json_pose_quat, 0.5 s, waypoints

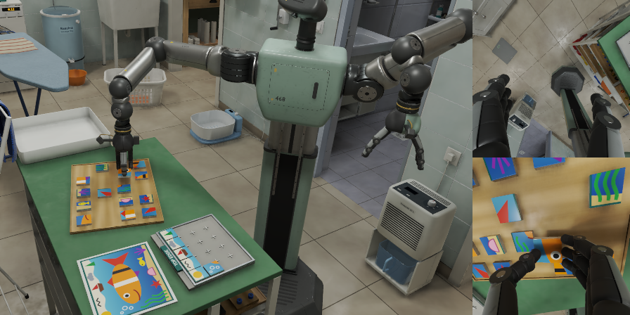R 283 -599 62, 11 3 -99, -92 -39 -11, 33, tips 0 -26 145, 23 24 146, 0 24 147, -23 24 147. L 453 303 383, 0 0 -100, 0 -100 0, 126, tips 0 76 145, 23 -74 147, 0 -74 147, -23 -74 147. Base. Camera 1637 46 1003, -85 -14 -51, -20 98 7
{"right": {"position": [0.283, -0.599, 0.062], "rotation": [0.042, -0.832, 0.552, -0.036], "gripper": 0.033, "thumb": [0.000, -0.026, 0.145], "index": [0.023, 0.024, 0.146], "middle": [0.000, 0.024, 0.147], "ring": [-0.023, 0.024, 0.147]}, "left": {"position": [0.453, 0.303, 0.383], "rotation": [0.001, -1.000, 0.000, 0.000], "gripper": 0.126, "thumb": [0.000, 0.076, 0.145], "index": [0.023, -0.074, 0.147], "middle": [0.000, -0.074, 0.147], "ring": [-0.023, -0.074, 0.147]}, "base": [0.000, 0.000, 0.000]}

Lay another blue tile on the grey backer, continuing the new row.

{"right": {"position": [0.398, -0.455, 0.071], "rotation": [0.013, -0.705, 0.707, -0.047], "gripper": 0.018, "thumb": [0.000, -0.012, 0.140], "index": [0.023, 0.017, 0.145], "middle": [0.000, 0.016, 0.145], "ring": [-0.023, 0.017, 0.145]}, "left": {"position": [0.454, 0.304, 0.382], "rotation": [0.000, -1.000, 0.000, 0.000]}}
